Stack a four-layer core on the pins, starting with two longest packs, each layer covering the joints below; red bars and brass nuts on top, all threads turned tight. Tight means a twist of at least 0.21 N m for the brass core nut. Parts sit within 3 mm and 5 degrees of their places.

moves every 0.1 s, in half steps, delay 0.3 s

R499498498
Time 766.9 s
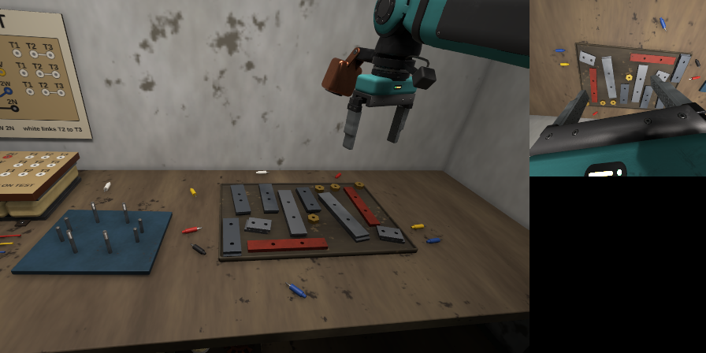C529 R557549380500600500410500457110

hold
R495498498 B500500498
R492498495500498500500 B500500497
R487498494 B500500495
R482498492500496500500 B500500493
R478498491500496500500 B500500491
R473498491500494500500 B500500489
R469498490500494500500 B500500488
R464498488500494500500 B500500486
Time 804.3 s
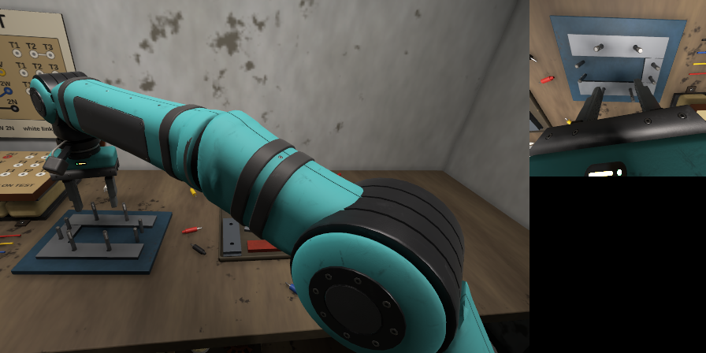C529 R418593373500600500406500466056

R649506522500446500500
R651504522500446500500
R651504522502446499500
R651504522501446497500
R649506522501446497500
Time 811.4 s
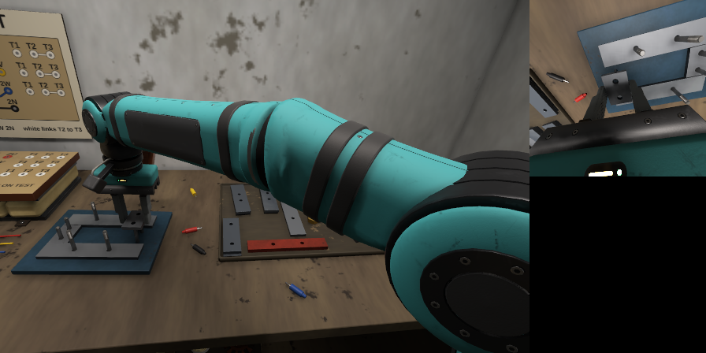C529 R435600372500600500400500494039

R501560497
R501546497
R501522497
R501508497
hold
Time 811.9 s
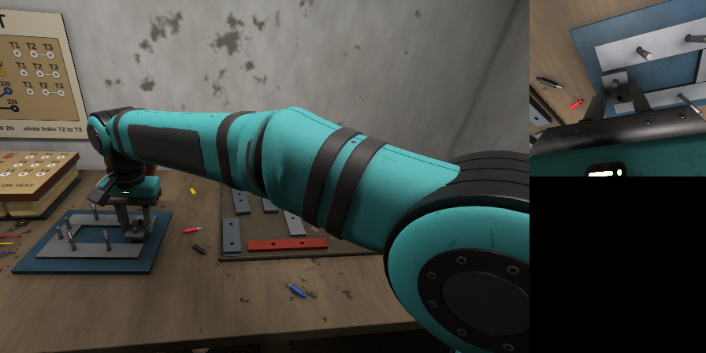C529 R436608372500600500400500494039

hold
R501498497500500500517
hold
hold
hold
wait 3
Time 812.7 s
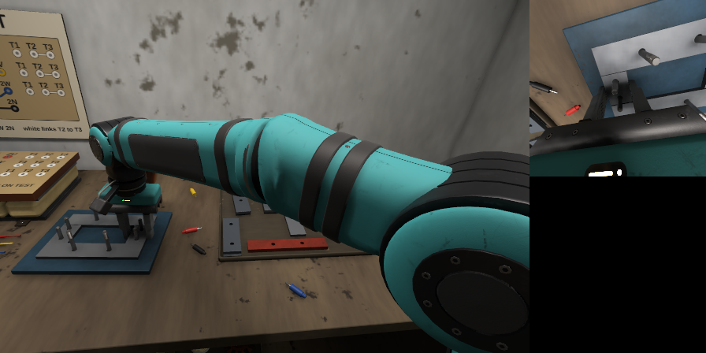C529 R436611372500600500400500494039

hold
R502492499
R502482499
R502460499
R501432497
R514412508500498500500
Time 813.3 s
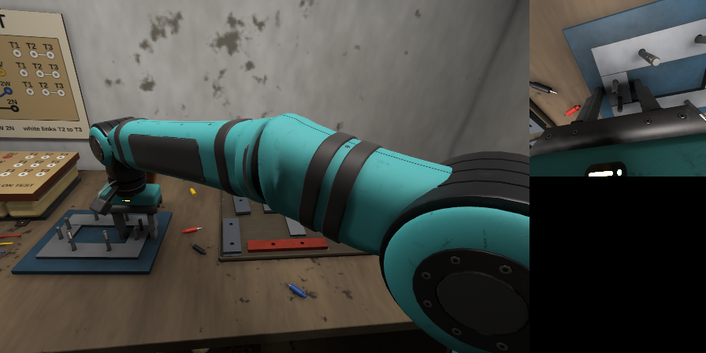C529 R436611372500600500400500494056

R535400526500496500500
R564414547500494500500
R589440568500494500500
R603468579500492500500
R611490587500492500500
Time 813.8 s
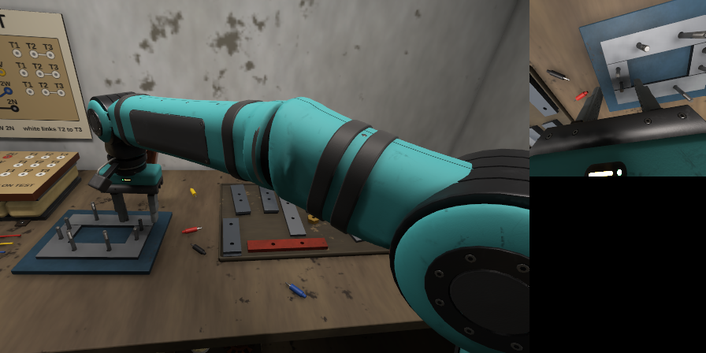C529 R438598374500600500400500493056

R613500589502490499500
R614504590502490499500
R613506589502490499500
R614508590500492500500
R613510589500492500500
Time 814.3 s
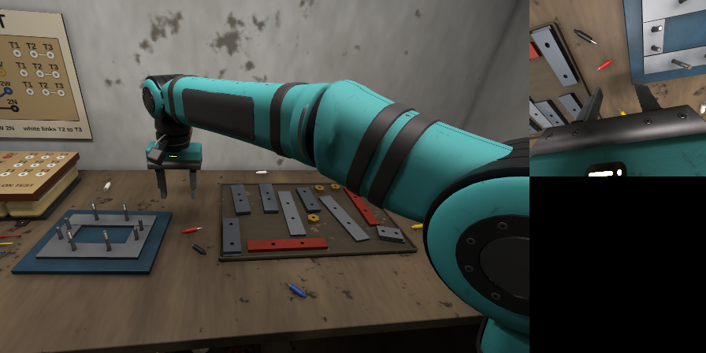C529 R457593390499600500401499488056

R613514589500492500500
R605524583501492497500
R592536571501492497500
R568542552
R543538529
